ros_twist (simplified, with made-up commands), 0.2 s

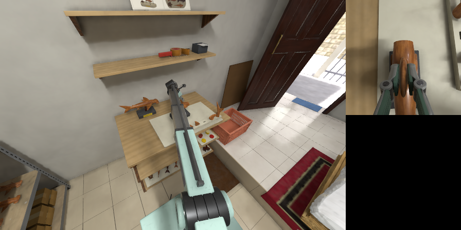R 816 -409 230, 1 -56 -83, -100 -1 0, 12. Base. Camera 28 130 877, 65 -36 -67, -48 -88 0

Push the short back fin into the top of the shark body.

twist: {linear: {x: -0.001, y: 0.000, z: -0.033}, angular: {x: 0.05, y: 0.02, z: 0.00}}
gripper: {position: 0.000}
cmd_vel: {linear: {x: 0.000, y: 0.000}, angular: {z: 0.00}}
